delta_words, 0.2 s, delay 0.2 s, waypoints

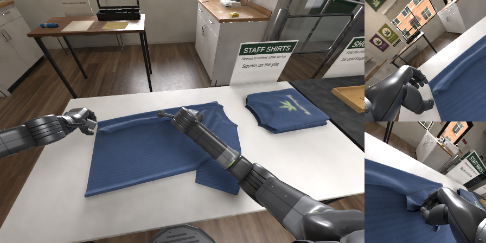R 39 561 478, 5 99 13, 33 -14 93, 0, tips 20 51 120, 21 65 126, 4 60 126, -12 60 122, -27 62 109. L -367 476 403, -4 97 25, 14 26 -96, 41, tips 15 -19 124, 21 -74 125, 4 -75 125, -13 -75 121, -28 -77 109. Base. Head -9 46. Camera 589, 0 74 67, 100 -1 0

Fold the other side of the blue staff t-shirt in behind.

R left 1 up 1 near 1 tipaway 0 open 10t494475505i500498499m500504500r500505500l500504500 L right 0 open 1t500500500i500500499r499500501l500500500 B501500500 E499500
